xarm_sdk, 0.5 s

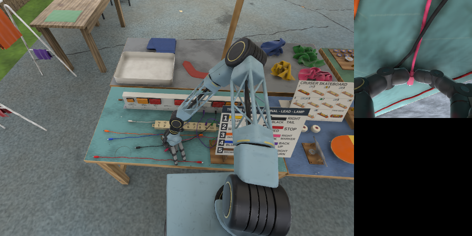R 457 247 854, -25 22 -94, -77 -64 5, 6, tips 0 -18 156, 30 123 159, 0 11 159, -30 111 168. Base. Head -2 57. Camera 10 201 1909, 55 -2 -83, -3 -100 0
arm.set_servo_cartesian([456.6, 246.8, 854.5, 176.9, 19.3, -51.4])
arm.set_gripper_position(31)
arm.move_thumb(0.0, -17.9, 156.4)
arm.move_index(30.3, 122.6, 158.5)
arm.move_middle(0.0, 11.0, 159.3)
arm.move_ring(-30.3, 111.2, 167.7)
base.move(0.0, 0.0, 0.0)
head.move(-1.6, 56.6)

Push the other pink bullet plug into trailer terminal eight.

arm.set_servo_cartesian([453.9, 240.5, 890.7, 177.4, 17.1, -51.0])
arm.set_gripper_position(0)
arm.move_thumb(0.0, -9.9, 152.8)
arm.move_index(30.3, 111.0, 166.7)
arm.move_middle(0.0, -3.6, 151.0)
arm.move_ring(-30.3, 99.1, 175.1)
head.move(-1.7, 56.6)
